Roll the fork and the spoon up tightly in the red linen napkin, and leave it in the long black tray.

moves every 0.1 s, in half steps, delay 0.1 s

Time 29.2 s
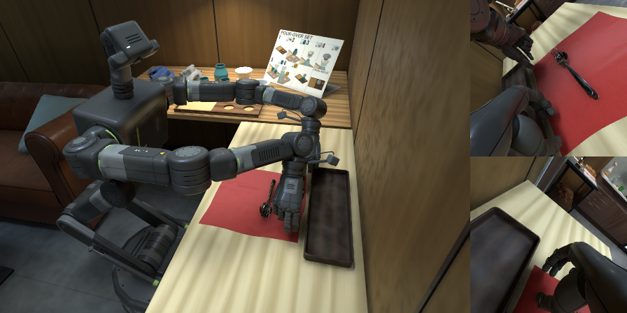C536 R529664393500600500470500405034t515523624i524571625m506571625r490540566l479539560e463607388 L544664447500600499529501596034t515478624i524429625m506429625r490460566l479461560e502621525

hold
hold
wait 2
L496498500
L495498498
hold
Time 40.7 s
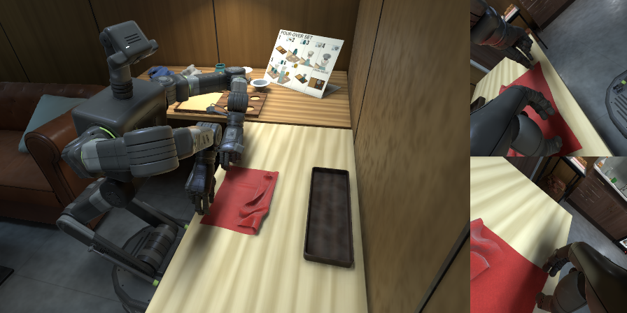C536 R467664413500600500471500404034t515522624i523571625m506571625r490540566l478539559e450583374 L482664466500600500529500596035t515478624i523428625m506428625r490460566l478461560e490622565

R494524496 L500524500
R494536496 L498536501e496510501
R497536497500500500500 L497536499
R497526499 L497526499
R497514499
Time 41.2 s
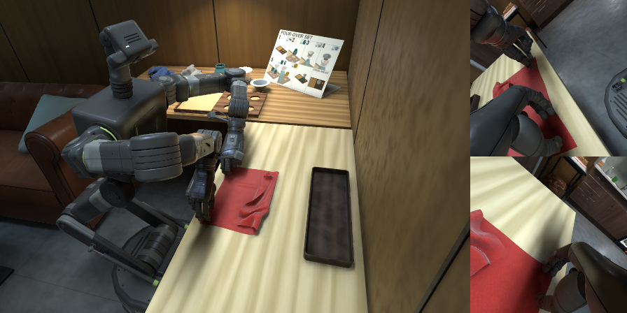C536 R466671412500600500471500404034t515522624i523571625m506571625r490540566l478539559e451586374 L482671466500600500529500596035t515478624i523428625m506428625r490460566l478461560e489624565

L498504501
Lt500499500m501500500
hold
Rt500503500i500497500m500498500 Lt500497500i500502500m500503500
R498502501t500505500i500495500m500495500 Lt500495500i500504500m500505500
L499502498
R499502503t500506500i500495500m500495500 L499502496i500504500m500505500
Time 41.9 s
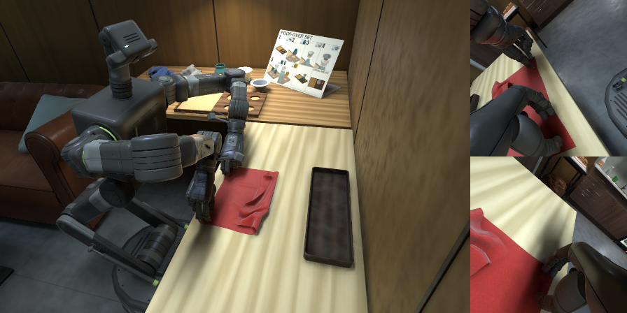C536 R466671413500600500471500404030t515523625i523568625m506568625r490540566l478539559e452587374 L482671466500600500529500596031t515477624i523430625m506431625r490460566l478461560e489625565

R499502503t500506500i500495500m500495500 L498504494t500496500i500504500m500505500
R499502503t500506500i500495500m500495500 L496504495t500496500i500504500m500505500
R499502503t500506500i500495500m500495500 L496504495t500496500i500505500m500505500
R497502503t501507499i500495500m500495500 L496504495t500495500i500505500m500505500
R497502503t501507499i500495500m500495500 L496504495t500495500i500505500m500506500
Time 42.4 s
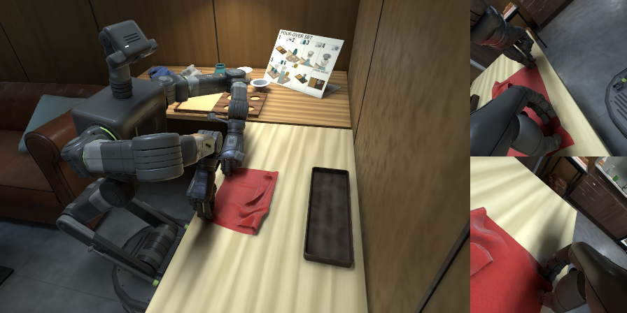C536 R467671414501600500471500404018t514528625i523561625m506561625r490540566l478539559e452587375 L482671465500600500529500596022t515474625i524435626m506438626r490460566l478461560e490625564

R497502503t501507499i500495500m500495500 L496504495t500494500i500506500m500506500
R499502503i500495500m500495500 L496504495t500494500i500506500m500506500
R499502503t500506500i500495500m500495500 L496504495t500494500i500506500m500506500
R499502503t500506500i500494500m500495500 L497504497t500494499i500507499m500506499
R500502504t500507500i500494500m500495500 L497504497t500494499i500507499m500507499
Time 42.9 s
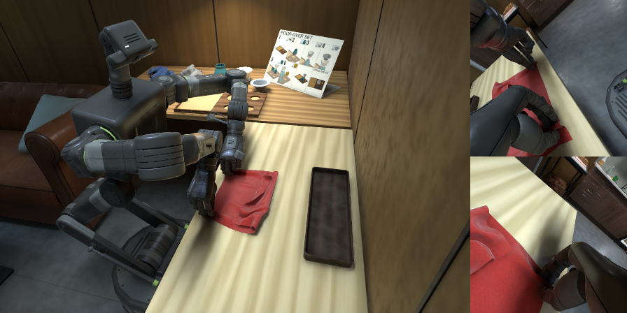C536 R467671414500600500471500404007t515533625i524554626m506554625r490540566l478539559e453587376 L482671463500600499529500596010t515468625i524441626m507444626r490460566l478461560e491625563

Rt500508499i500494499m500495500 L497504497t500495499i500507499m500507499
R497504503t500504499i500497499m500499499 Lt500496500
R497504503t501512496i499495498m500495497r500500499l501500499 L497504499t500496500i499506499m499500499
Rt502518494i498492497m499493496r500500497l501500497 Lt500495500i499505499
R498502501t502521492i497490496m499490495 Lt500496499i499502500m499504499
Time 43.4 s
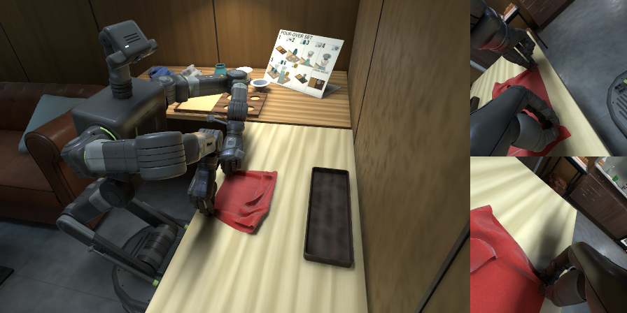C536 R467671415501600500471500404000t515537625i524549625m506551625r490540566l479539559e454588376 L481671462500600499529501596000t515464625i524449625m507449626r490460566l478461560e491625562

R497500497r500500497 L496500501t501489496i498504498m499509497r500500498l501499498
R496496495r500500497l501500498 L497496503t502483493i497508496m499513495r500500497
R494486496l501500498 L496488506t502481492i497509496m499512494l501499497
R491478499r500500497l500500498 L493478505t502481493r500500497
R491474499r500500497l500500498 L493474503r500500497l501500498
